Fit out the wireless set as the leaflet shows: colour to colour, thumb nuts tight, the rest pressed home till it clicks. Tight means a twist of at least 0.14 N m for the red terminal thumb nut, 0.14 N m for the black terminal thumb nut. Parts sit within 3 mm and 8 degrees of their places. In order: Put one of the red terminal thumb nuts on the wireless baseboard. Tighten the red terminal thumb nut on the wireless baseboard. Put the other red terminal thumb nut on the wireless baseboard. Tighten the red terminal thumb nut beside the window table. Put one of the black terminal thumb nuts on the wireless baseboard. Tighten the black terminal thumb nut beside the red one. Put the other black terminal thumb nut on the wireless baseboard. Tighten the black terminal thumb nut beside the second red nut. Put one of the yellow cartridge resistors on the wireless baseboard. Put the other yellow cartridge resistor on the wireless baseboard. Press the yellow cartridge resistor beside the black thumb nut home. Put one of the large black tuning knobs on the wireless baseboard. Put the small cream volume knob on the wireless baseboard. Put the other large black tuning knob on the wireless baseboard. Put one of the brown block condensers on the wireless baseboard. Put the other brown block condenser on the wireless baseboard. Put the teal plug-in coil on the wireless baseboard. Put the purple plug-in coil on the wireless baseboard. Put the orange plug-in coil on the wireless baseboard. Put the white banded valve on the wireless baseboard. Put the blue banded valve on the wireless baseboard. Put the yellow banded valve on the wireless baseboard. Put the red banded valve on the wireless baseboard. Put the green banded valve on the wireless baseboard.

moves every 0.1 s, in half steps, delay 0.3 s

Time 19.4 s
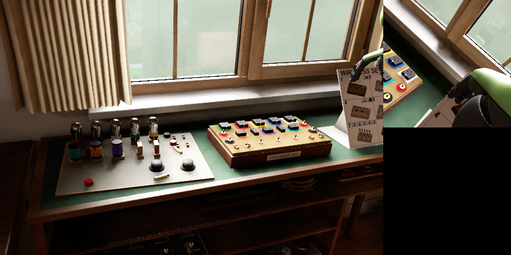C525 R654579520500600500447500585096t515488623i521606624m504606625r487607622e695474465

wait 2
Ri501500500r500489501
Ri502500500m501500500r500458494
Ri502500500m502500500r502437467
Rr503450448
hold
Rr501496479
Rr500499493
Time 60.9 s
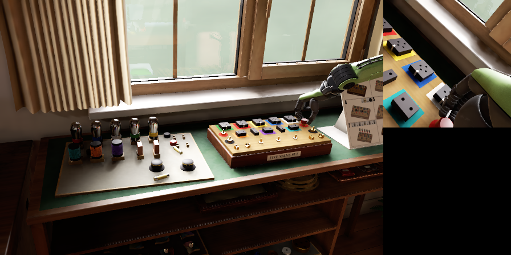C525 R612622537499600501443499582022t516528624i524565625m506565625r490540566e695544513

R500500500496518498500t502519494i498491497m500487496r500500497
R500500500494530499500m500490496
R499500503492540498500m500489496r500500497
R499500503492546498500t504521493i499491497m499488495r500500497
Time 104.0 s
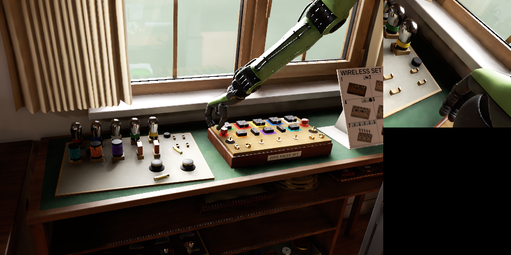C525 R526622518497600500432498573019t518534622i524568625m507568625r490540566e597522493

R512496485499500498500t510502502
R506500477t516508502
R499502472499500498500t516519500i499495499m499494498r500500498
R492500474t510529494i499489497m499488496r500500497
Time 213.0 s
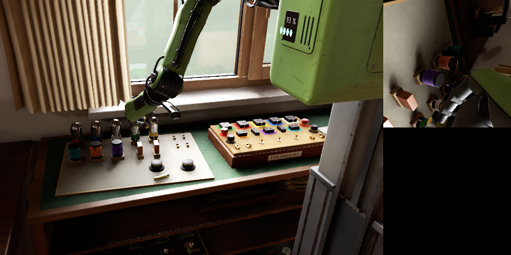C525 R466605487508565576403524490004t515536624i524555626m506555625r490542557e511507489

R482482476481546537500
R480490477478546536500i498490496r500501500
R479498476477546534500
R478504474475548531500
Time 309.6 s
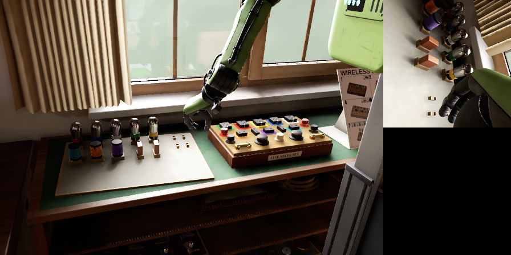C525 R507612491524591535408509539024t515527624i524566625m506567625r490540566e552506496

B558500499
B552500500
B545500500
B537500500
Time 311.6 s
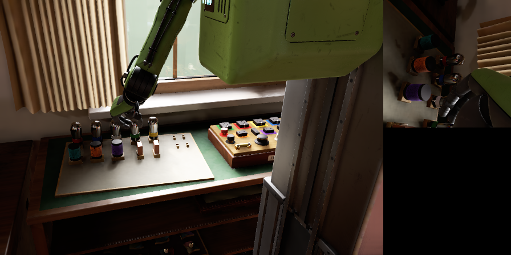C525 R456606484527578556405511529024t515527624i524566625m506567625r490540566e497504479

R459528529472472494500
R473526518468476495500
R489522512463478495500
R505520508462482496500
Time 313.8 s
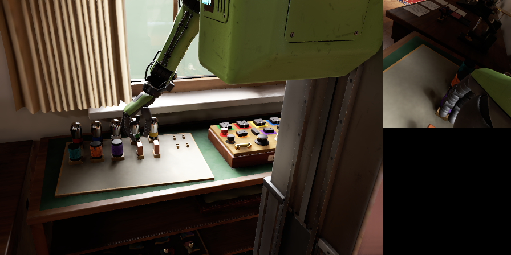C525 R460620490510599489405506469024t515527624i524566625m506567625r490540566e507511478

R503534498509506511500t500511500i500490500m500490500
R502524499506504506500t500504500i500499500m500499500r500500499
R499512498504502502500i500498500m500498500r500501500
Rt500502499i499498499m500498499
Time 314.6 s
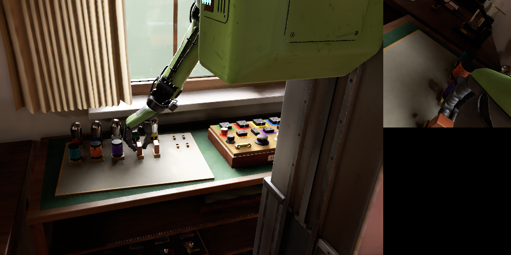C525 R460630490501600500403501476014t515532624i524561625m506561625r490541566e514521474

Rr500500497
Rm499494498
R501498502r500501497
R501492502499498498500
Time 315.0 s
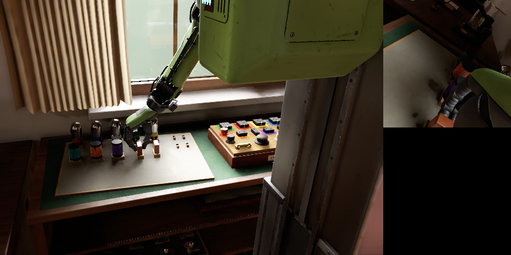C525 R460630490501600500403501476011t515533624i524560625m507560625r490540563e514521474

R500484500495498496500
R497478499494496494500r500501497
R497476499494496494500
R498472501493496493500
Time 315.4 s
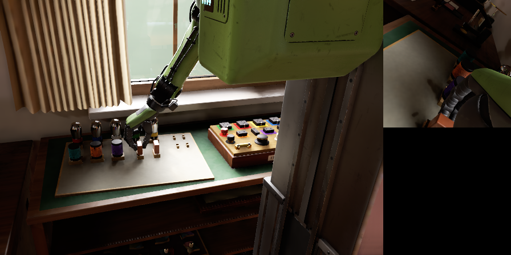C525 R460629490501600500403501476011t515533624i523560625m506560625r490541559e514521474

R498470501492494491500
R498480501
hold
hold
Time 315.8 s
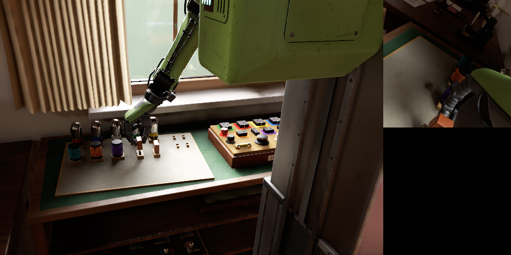C525 R460624490506600495404504473011t515533624i523560625m506560625r490542556e510515477

hold
hold
R501500497
hold
R502500499
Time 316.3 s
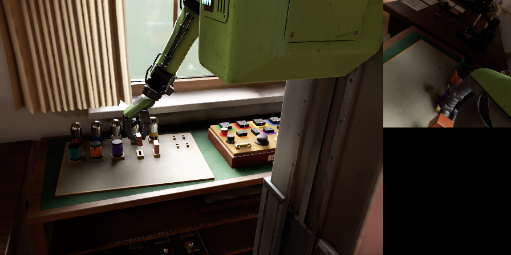C525 R460622490509599493404506471011t515533624i523560625m506560625r490542556e508513478

R503500501500500500500
hold
R500498500
R499494498
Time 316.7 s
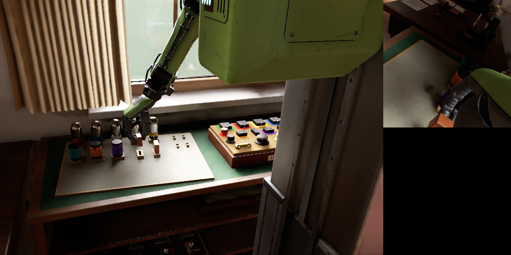C525 R460622490509599493404506471011t515533624i523560625m506560625r490542556e508513478

R499482498e500484500
R499466498e500468500
R502454499e498456501
R502444499e494448502
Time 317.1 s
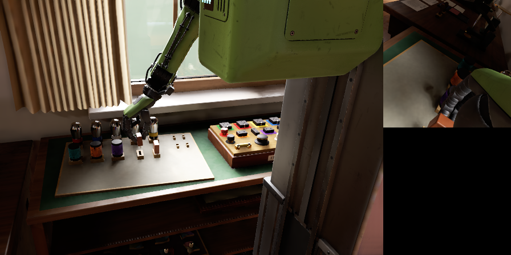C525 R460621490509599493404506471011t515533624i523560625m506560625r490542556e508512478

R502444499e492448503
R501448497e496452501
R501452497e498456501
R502460499e504462499
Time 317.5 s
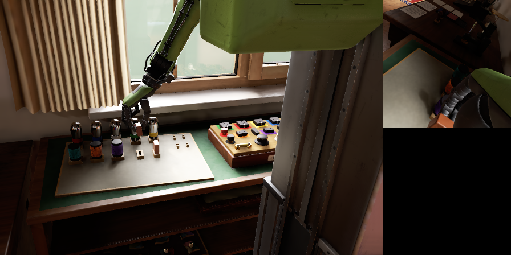C525 R460611490509599492405507471011t515533624i523560625m506560625r490542556e508503478

R502476499e508478497
hold
hold
hold
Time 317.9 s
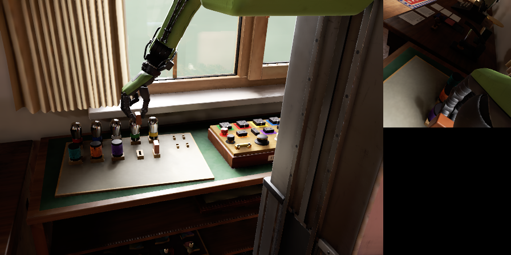C525 R460602490509599493405506471011t515533624i523560625m506560625r490542556e508493478

R500500500
hold
B498500500
B491500500
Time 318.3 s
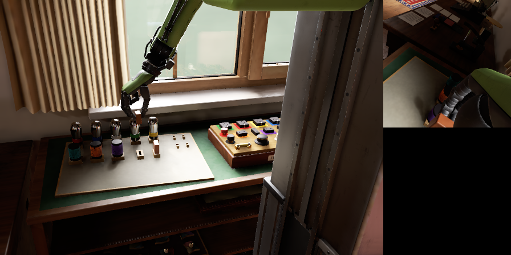C525 R460602490509599493404506471011t515533624i523560625m506560625r490542556e508493478

B481500500
B472500500
B463500500
B455500500
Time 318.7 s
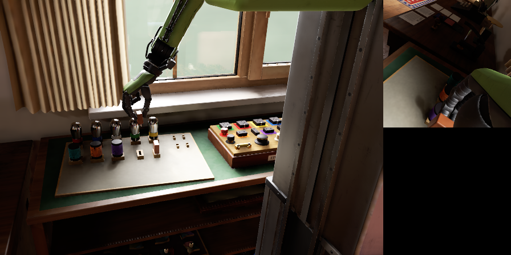C525 R462602490509599493405507471011t515533624i523560625m506560625r490542556e510492478

B449500500
B443500501
B438500501
B434500501
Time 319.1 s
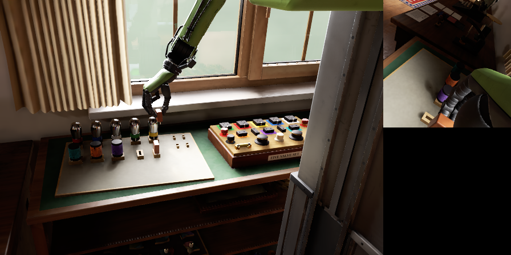C525 R479602496509599493404506471011t515533624i523560625m506560625r490542556e524492483

B432500500
B431500500
B432500500
B432500501
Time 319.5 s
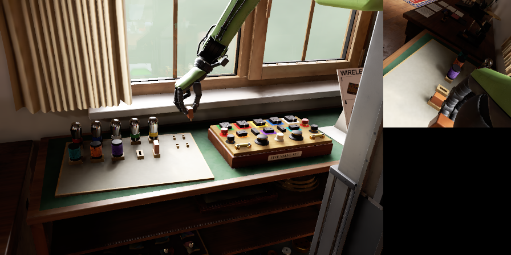C525 R505602505509599493405506471011t515533624i523560625m506560625r490542556e549492491

B435500501
B439500500
B445500500
B452500500
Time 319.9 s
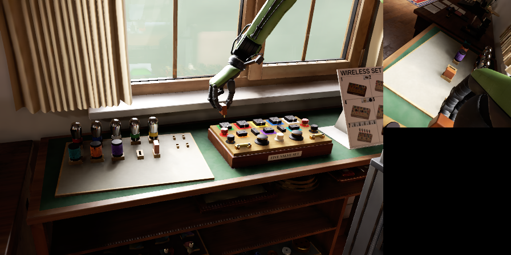C525 R533602514509599493405506471011t515533624i523560625m506560625r490542556e578492501

B458500501
B466500500
B475500500
B484500500
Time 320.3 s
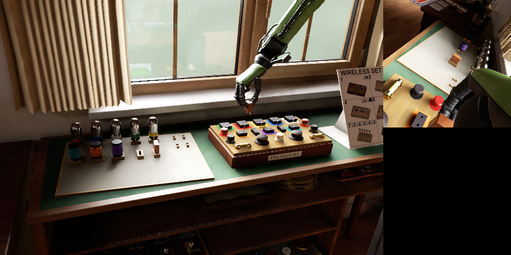C525 R555602522508599493405506471011t515533624i523560625m506560625r490542556e601493509

Rt500512496r500501500
hold
hold
hold
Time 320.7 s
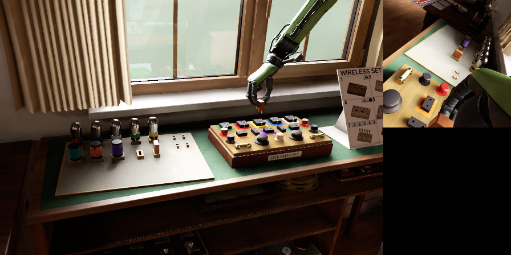C525 R565602525508599493405506471011t515533624i523560625m506560625r490542556e612493512

hold
hold
hold
hold
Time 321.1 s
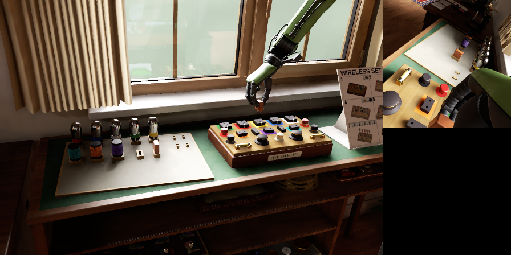C525 R563602524509599493405506471011t514533624i523560625m506560625r490543556e612492512

hold
R516500499499494498500
R538502499499490498500
R565506501497486499500
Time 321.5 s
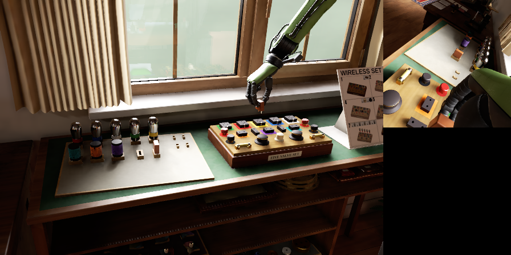C525 R564602524509599493405506471011t514533624i523560625m506560625r490543556e612492512

R585514499497486499500
R585532499503496505500
R570550498508504509500
R544550495509508511500
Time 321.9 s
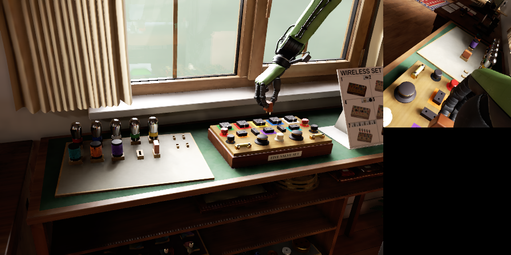C525 R574603525510599492407506463011t514533624i523560625m506560625r490543556e615493512

R519540497508508509500
R503522498505506504500
hold
R497500499
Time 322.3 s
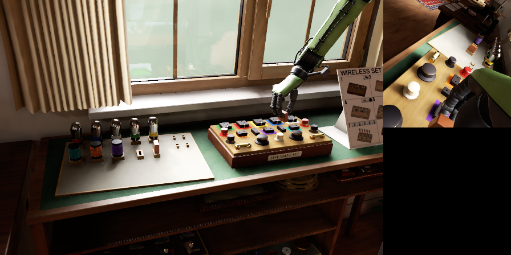C525 R587613524503600497406502466011t514533624i523560625m506560625r490543556e626501508

R500500500
hold
R501502502498502504500
R501504502497502507500
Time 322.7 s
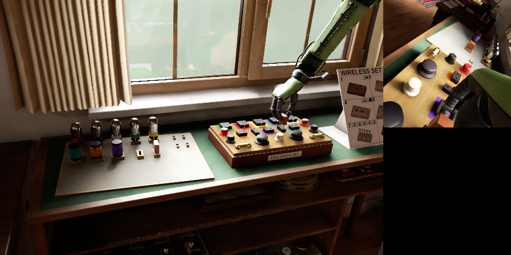C525 R587615524502600499405502467011t514533624i523560625m506560625r490543556e628504506

R502506499499502506500
R501508497
R501510497502502503500
R502510499
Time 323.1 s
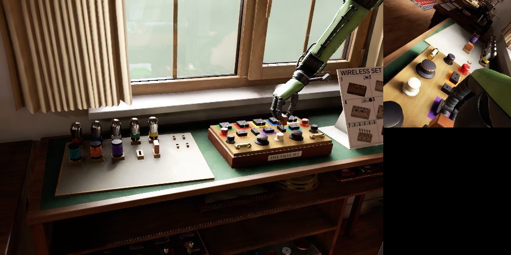C525 R587615524499600497405499468011t514533624i523560625m506560625r490543556e628506505

R502504499503500501500t502512496m500493496
R500500500
hold
hold
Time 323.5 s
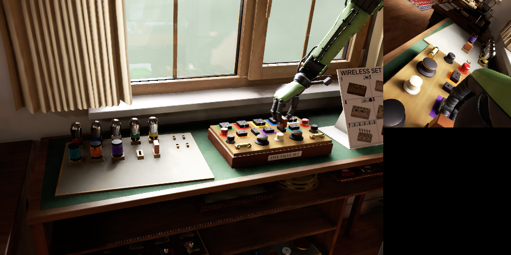C525 R587617524498600498405497469011t514533624i523560625m506560625r490543556e629509503

R500504500t502519493i499491497m499491496
R502508499501502502500t502523491i498489496m499489495
R501510497502502503500
R501510497
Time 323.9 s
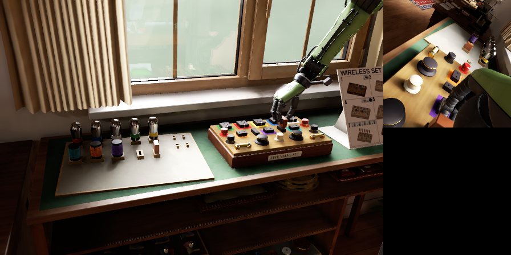C525 R587617524498600499405498469011t515533624i523560625m506559624r490543556e629508503

R502508499503500501500
R502508499
hold
hold
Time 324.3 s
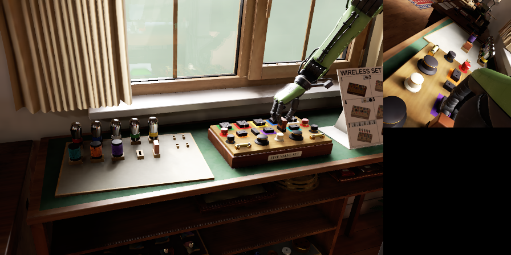C525 R587619524496600500405496470010t514534623i523560625m505560624r490543556e629511502

R502502499
R500498500499500498500
R500498500499500498500
hold
R502496499500500500500
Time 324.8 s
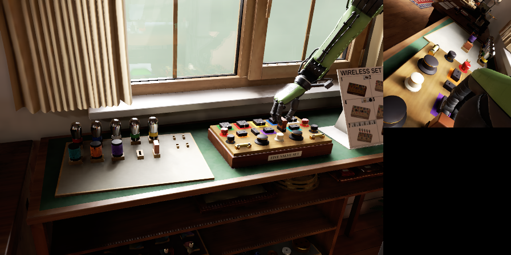C525 R587619524496600501405497470010t514534623i523560625m505560624r490543556e629510502

hold
R500498500
hold
Rt501516494i499491497m500491496
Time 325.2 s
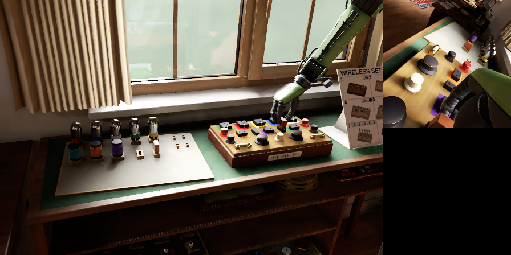C525 R587618524497600500405497470010t515534623i523560625m505560625r490543556e629510503

Rt500506498i500497499m500497499
Rt500499500i500501500m500501500
Rt500498500i500502500m500502500
R502496499500500500500t500497500i500503500m500503500
